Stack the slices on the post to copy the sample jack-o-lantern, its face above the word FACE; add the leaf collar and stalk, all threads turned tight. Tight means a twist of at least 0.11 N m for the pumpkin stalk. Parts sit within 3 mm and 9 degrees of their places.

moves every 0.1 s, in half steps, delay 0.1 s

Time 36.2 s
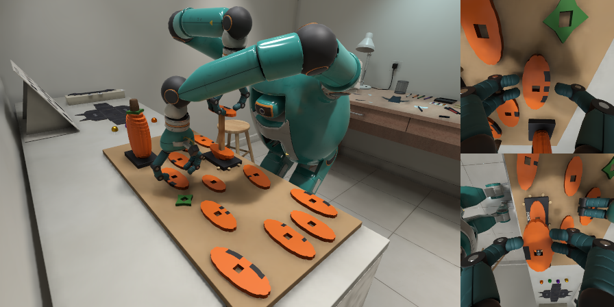C527 R496556426491599512422500438038t500471630i512525631m488528631e457501480 L462594397492599511423500436051t500535632i512467632m488467633e537511380

R500530500e496510498
R499542502e495514497
R502552501e494522495
R502564501e493530492
R500570500e493534490
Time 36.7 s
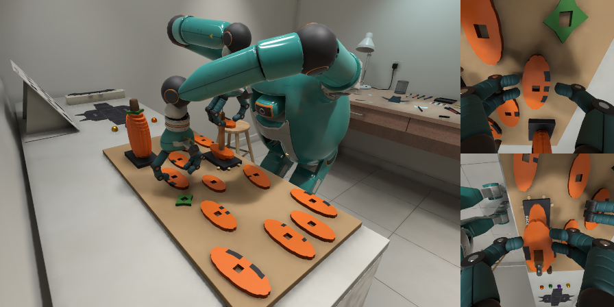C527 R496567426491599512421500438038t500471630i512525631m488528631e455507478 L462594397492599511423500436051t500535632i512467632m488467633e537511380

R500568500502500501500
R501562503 L500500500
R502550501501500503500
R500538500501500503500
R500528500502500501500
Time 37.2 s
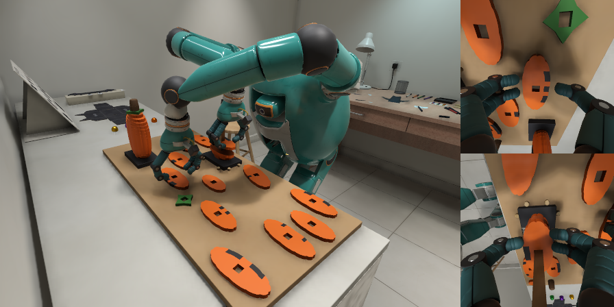C527 R496584426489599513422500438038t500472630i512525631m488529631e455514475 L462594397492599511423500436051t500535632i512467632m488467633e537511380

R501518503
R501508503
hold
hold
hold
